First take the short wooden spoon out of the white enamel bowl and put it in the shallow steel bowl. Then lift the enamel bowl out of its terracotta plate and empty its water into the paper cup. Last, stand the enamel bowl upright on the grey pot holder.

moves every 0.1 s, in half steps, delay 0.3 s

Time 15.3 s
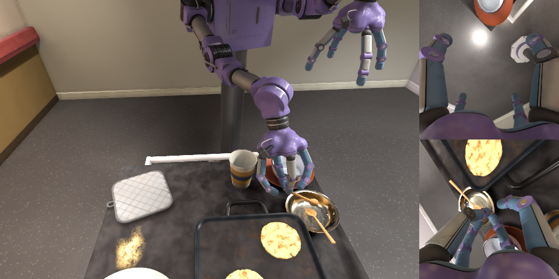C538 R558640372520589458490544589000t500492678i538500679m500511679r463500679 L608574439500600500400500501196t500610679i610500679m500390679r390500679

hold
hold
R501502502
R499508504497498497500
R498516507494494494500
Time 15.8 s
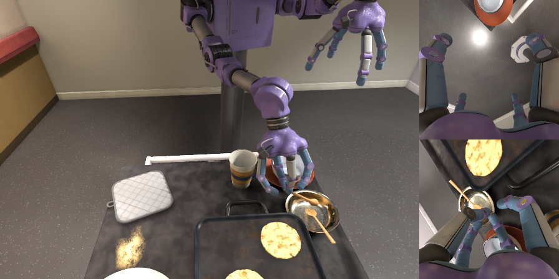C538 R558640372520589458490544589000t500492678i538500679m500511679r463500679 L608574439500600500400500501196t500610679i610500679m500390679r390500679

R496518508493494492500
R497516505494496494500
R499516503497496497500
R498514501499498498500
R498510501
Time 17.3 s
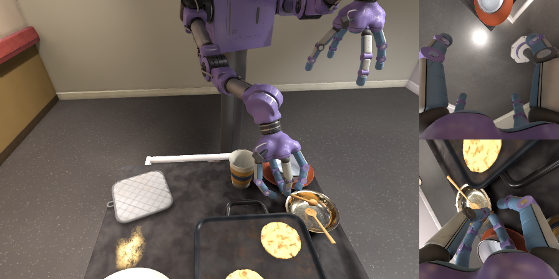C538 R558642373526585455488549586003t500491678i539500679m500513679r461500679 L608574439500600500400500501196t500610679i610500679m500390679r390500679

R500488500t500485500i503500500r497500500
Ri495500500r505500500
Ri492500500r508500500
Ri491500500r509500500
R501488502503502501500t500485500i507500500m500515500r493500500
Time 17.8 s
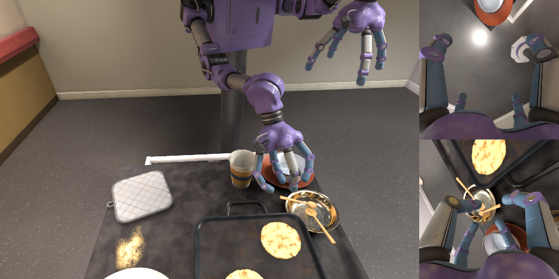C538 R558636373526586455488549586054t500463679i552500679m500537679r449500679 L608574439500600500400500501196t500610679i610500679m500390679r390500679

R504462507509504503500t500475500i522500500m500527500r478500500
R513446521516506505500t500471501i534500500m500536500r466500500
R522456541523508507500t500470500i529500500m500532500r471500500
R528482560528508510500i517500500r483500500
R534500573528508510500t500488499
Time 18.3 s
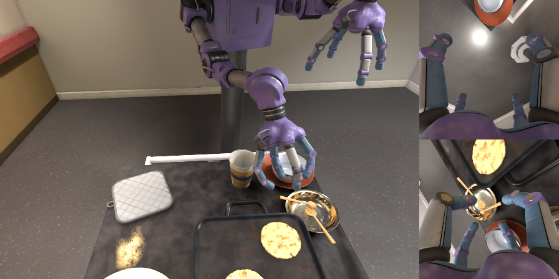C538 R558631375524588458489545589091t500444679i558500679m500555679r442500679 L608574439500600500400500501196t500610679i610500679m500390679r390500679

R536512579526508509500
R533522578521506508500
R528526569514504504500
R522532556507502502500
R517530539
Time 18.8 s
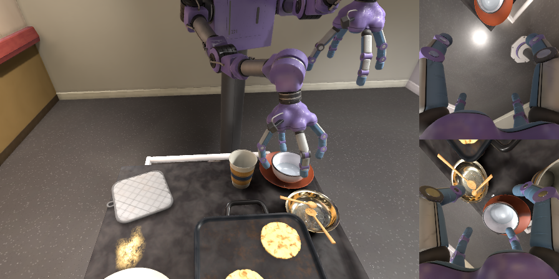C538 R566629394514597478494523597142t500419679i580500679m500581679r420500679 L608574439500600500400500501196t500610679i610500679m500390679r390500679

R508520518
hold
hold
hold
hold
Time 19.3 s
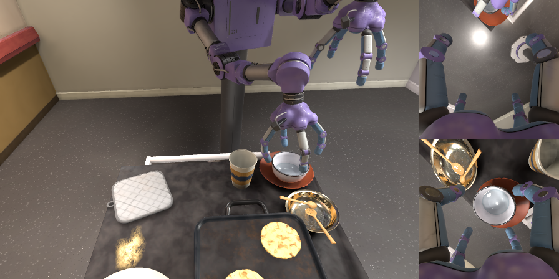C538 R570634403513597481494520598142t500419679i580500679m500581679r420500679 L608574439500600500400500501196t500610679i610500679m500390679r390500679

hold
hold
hold
hold
hold
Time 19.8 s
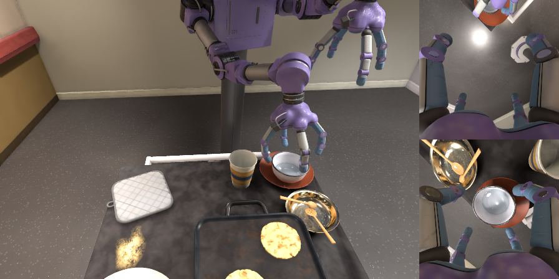C538 R570634403513597481494520598142t500419679i580500679m500581679r420500679 L608574439500600500400500501196t500610679i610500679m500390679r390500679

hold
hold
hold
hold
hold
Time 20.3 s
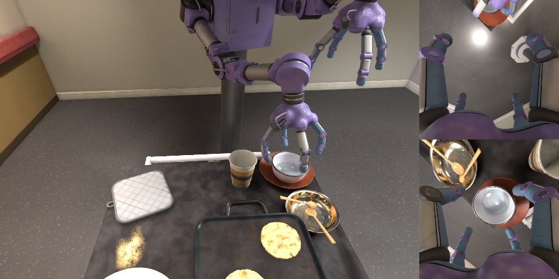C538 R570635403513597481494520598142t500419679i580500679m500581679r420500679 L608574439500600500400500501196t500610679i610500679m500390679r390500679

hold
hold
hold
hold
hold
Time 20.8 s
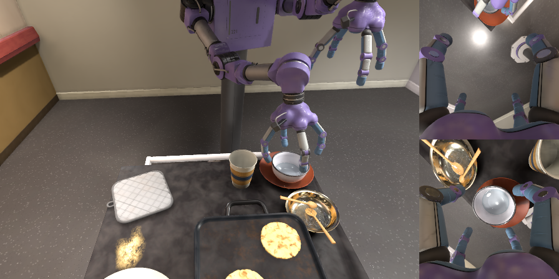C538 R570635403513597481494520598142t500419679i580500679m500581679r420500679 L608574439500600500400500501196t500610679i610500679m500390679r390500679

hold
hold
hold
hold
hold
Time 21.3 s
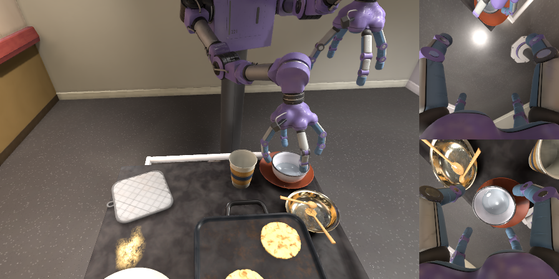C538 R570635403513597481494520598142t500419679i580500679m500581679r420500679 L608574439500600500400500501196t500610679i610500679m500390679r390500679

hold
hold
hold
hold
hold
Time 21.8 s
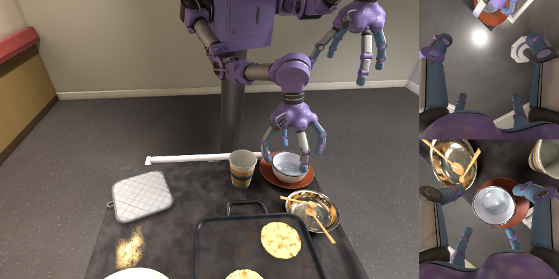C538 R570635403513597481494520598142t500419679i580500679m500581679r420500679 L608574439500600500400500501196t500610679i610500679m500390679r390500679

hold
hold
hold
hold
hold
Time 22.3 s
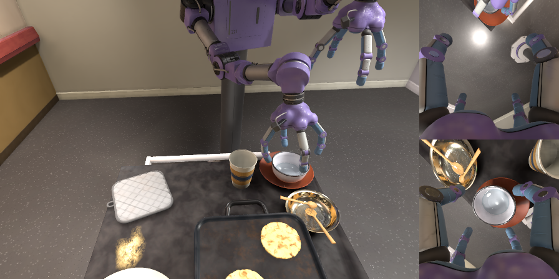C538 R570635403513597481494520598142t500419679i580500679m500581679r420500679 L608574439500600500400500501196t500610679i610500679m500390679r390500679

hold
hold
hold
hold
R500522500
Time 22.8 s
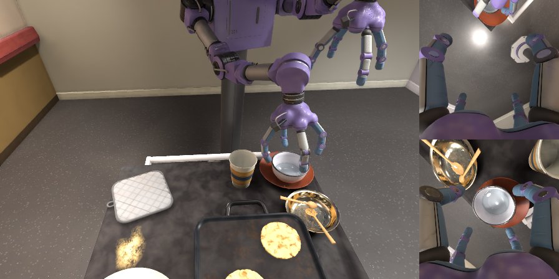C538 R570635403513597481494520598142t500419679i580500679m500581679r420500679 L608574439500600500400500501196t500610679i610500679m500390679r390500679

R500546500
R500558500
R500550500
R501542502
R500532500
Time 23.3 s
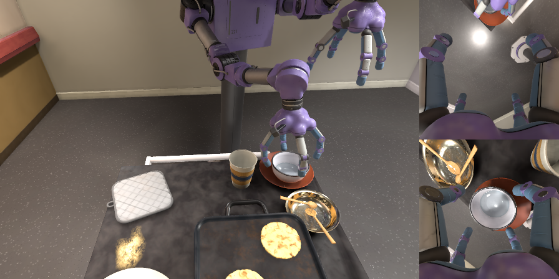C538 R570641403513597482494519598142t500419679i580500679m500581679r420500679 L608574439500600500400500501196t500610679i610500679m500390679r390500679

hold
R500504500
hold
hold
Rt500509500i493500500m500492500r507500500
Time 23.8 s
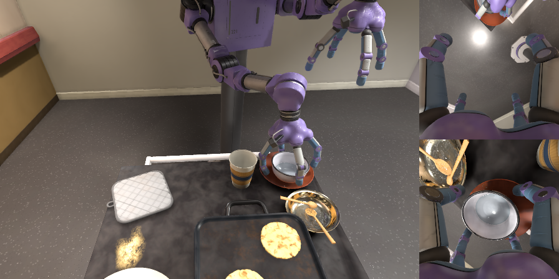C538 R570649403513597481494520598142t500419679i580500679m500581679r420500679 L608574439500600500400500501196t500610679i610500679m500390679r390500679

Rt500513500i489500500m500488500r511500500
Rt500512500i489500500m500488500r511500500
Rt500510500i489500500m500488500r511500500
Rt500511500i488500500m500488500r512500500
Rt500505500i494500500m500494500r506500500
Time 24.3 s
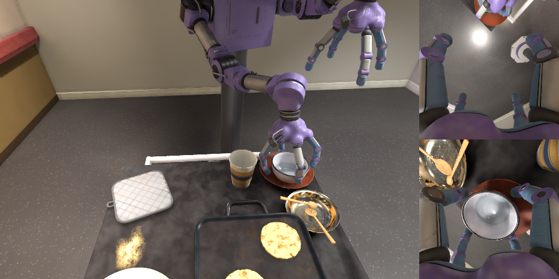C538 R570649403513597481494520598121t500431679i571500679m500571679r429500679 L608574439500600500400500501196t500610679i610500679m500390679r390500679

Rt500503499i496500499m500495499r504500499
Rt500507498i490500497m500487497r509500497
Rt500512497i483500496m500480496r515500496
Rm500481497
Rr514500498
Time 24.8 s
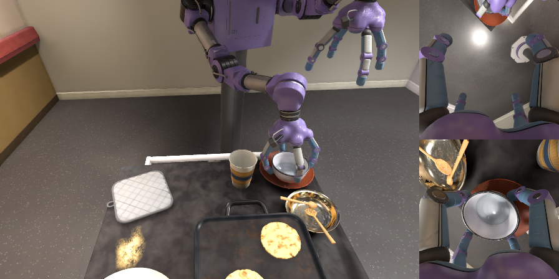C538 R570649403513597481494519598112t500435679i565500679m500566679r437500679 L608574439500600500400500501196t500610679i610500679m500390679r390500679

hold
hold
hold
hold
R500498500
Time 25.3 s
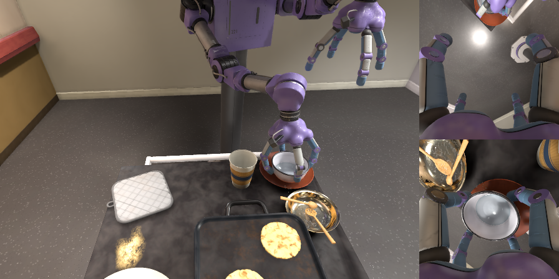C538 R570649403513597481494520598110t500436678i564501678m500566679r438500678 L608574439500600500400500501196t500610679i610500679m500390679r390500679

hold
hold
hold
R500498500
hold
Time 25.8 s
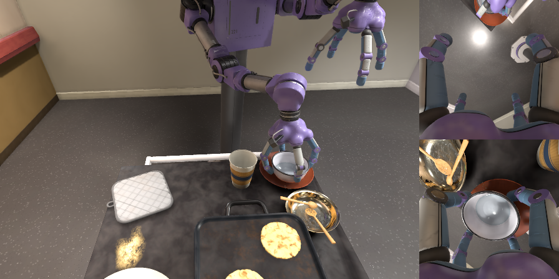C538 R570649403513597481494520598110t500436678i564501678m500566679r438500678 L608574439500600500400500501196t500610679i610500679m500390679r390500679

R500494500
R500482500501504497500i485499498m501481497r514501498
R498468501503508495500
R496456499506514492500
R493448498507518489500
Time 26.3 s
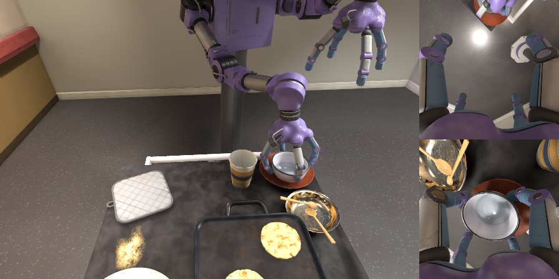C538 R570648403513597481495519598110t500436678i564501678m500566679r438500678 L608574439500600500400500501196t500610679i610500679m500390679r390500679

R491440497508522485500
R487438498509524482500
R480438496511528482500
R471440495511528482500
R460446494510528480500
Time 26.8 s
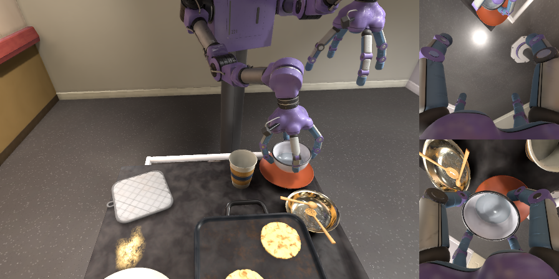C538 R568635403520597484512514598110t500436678i565500679m501566679r438501678 L608574439500600500400500501196t500610679i610500679m500390679r390500679

R454456494510528480500
R446466494511528482500t500514498i480500496m499478496r517499496
R441472494511526482500
R439480494510524484500
R444490495508520487500
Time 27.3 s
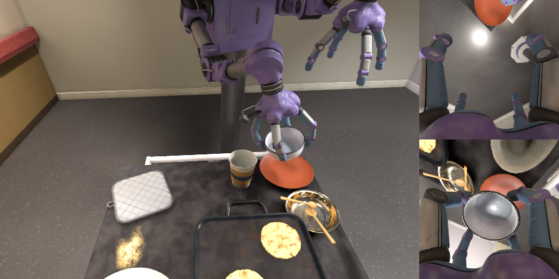C538 R558621401534593486541499591110t500436678i564500679m501566679r438500678 L608574439500600500400500501196t500610679i610500679m500390679r390500679

R455498497505514490500
R463500497504510492500
R479502498
R494500500
R500498500500500500500
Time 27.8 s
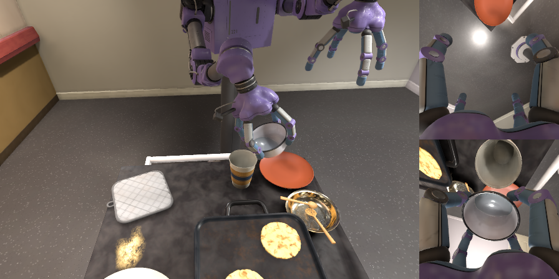C538 R546618400541590485554489583110t500436678i564500679m500566679r438500678 L608574439500600500400500501196t500610679i610500679m500390679r390500679

R500498500
hold
hold
hold
R500500500
